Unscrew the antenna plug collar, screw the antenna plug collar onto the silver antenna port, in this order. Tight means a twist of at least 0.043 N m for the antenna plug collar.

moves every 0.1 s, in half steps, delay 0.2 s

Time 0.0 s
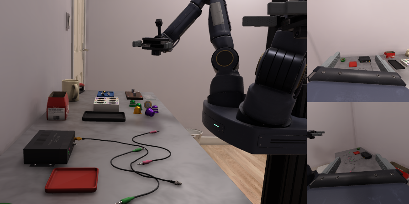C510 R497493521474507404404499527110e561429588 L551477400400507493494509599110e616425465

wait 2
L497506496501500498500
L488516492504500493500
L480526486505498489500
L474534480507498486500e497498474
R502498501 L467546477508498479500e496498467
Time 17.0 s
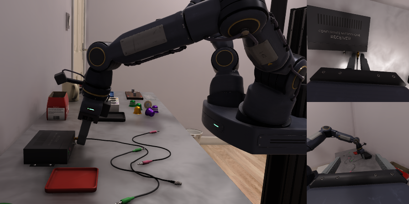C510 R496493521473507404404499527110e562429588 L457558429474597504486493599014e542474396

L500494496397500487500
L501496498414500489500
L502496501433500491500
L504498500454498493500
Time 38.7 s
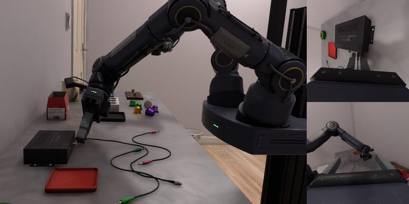C510 R496493521473507404404499527110e562429588 L457557428484569430490570571014e519471432

L503500499496500500500
hold
L502500501500500500486
hold
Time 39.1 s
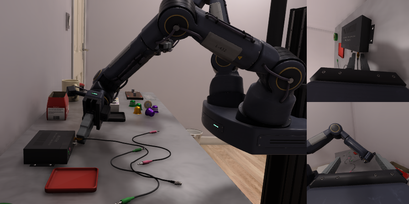C510 R496493521473507404404499527110e562429588 L457556428486555418492582557014e515475440

hold
hold
hold
hold
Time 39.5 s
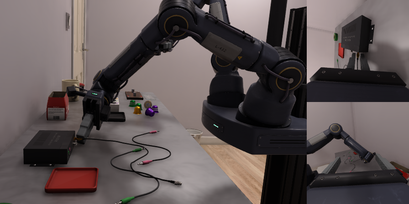C510 R496493521473507404404499527110e562429588 L457557428486555418492582557010e515475440

hold
L503500499514500503500
L503502499536500504500
L503504499563500509500
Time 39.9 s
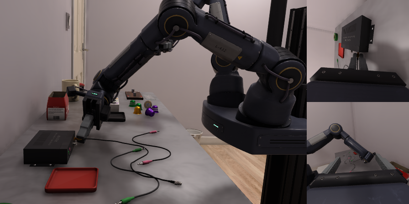C510 R496493521474507404404499527110e562429588 L457557428486556418492582557007e515475440

L504506500584500510500
L504506502598500513500
L505506503603498513500e591516357
L504506504605498514500
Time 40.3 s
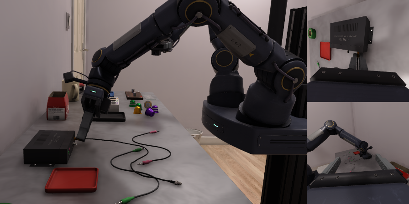C510 R496493521474507404404499526110e562429588 L457557428480588456488542590007e525467422

L505504507605500514500
L505504507600500514500
L505502507597500512500
L504500504581500509500
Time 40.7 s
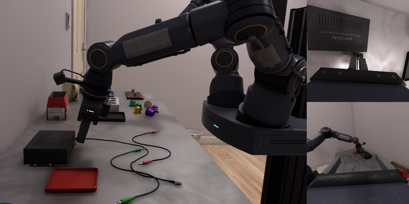C510 R496493521474507404404499526110e562429588 L457557429469590530487465593007e545477393

L504500504565500508500e532634476
L505500503540500504500
L505500503517500502500
hold
